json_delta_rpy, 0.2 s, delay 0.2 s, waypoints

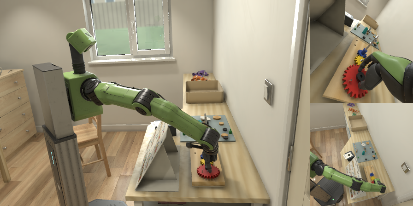R 357 -632 67, 0 0 -100, 77 64 0, 15, tips 5 27 125, 24 69 125, 6 45 70, -10 42 61. Base. Camera -389 -1362 737, 52 79 -32, 82 -57 -6

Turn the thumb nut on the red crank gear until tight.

{"arm": {"position": {"x": 0.1, "y": 0.3, "z": 0.9}, "grip": 0.00, "thumb": {"thumb_x": 3.4, "thumb_y": 20.3, "thumb_z": -2.0}, "index": {"index_x": 0.1, "index_y": -20.0, "index_z": -4.2}, "middle": {"middle_x": 0.0, "middle_y": 0.0, "middle_z": -0.8}, "ring": {"ring_x": 0.1, "ring_y": -0.1, "ring_z": -1.7}}}
